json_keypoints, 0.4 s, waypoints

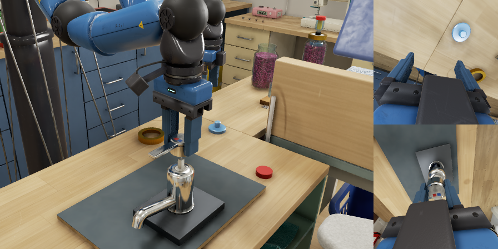R 640 -430 170, 0 1 -100, 94 -33 0, 39. L 532 22 102, 0 0 -100, 0 -100 0, 94. Base. Camera 865 -967 499, -33 83 -45, 92 38 3
{"right": {"points": [639.6, -430.5, 290.3, 611.6, -419.9, 170.4, 667.4, -439.6, 170.3]}, "left": {"points": [531.6, 21.9, 221.6, 531.5, -35.1, 101.5, 531.5, 78.9, 101.6]}, "base": [0.0, 0.0, 0.000]}

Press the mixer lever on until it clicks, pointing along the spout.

{"right": {"points": [640.3, -433.5, 288.9, 617.3, -425.7, 168.9, 664.3, -440.4, 169.0]}, "left": {"points": [531.4, 22.4, 221.6, 531.3, -34.6, 101.6, 531.3, 79.4, 101.7]}, "base": [-0.1, -0.1, 0.000]}
